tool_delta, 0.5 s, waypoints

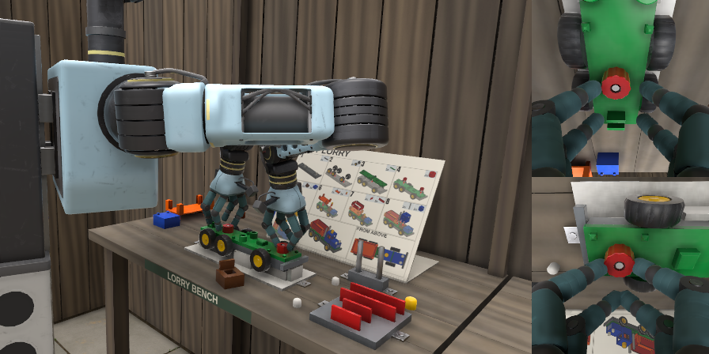R 64 309 921, 14 98 15, -74 0 67, 19, tips 18 -18 130, 19 17 130, -19 5 130, -19 -4 130. L -97 305 1042, -15 98 13, -68 0 -74, 34, tips 18 25 131, 19 -25 131, -19 -25 131, -19 25 131. Base. Camera 389, 1 18 98, 100 -4 0

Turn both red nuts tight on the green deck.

R499499500500500501485t501522490i498463476m500464472r500536472 L508514503478500393499t500500500i500500500m500500500r500500500 B500500500
